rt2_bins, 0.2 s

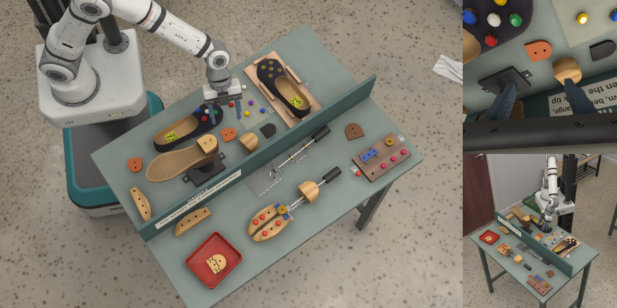R 313 466 107, 44 1 -90, -2 100 0, 68. Camera 1130 405 1766, -39 3 -92, 17 98 -4

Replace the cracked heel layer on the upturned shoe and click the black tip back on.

0 128 129 107 127 126 155 97
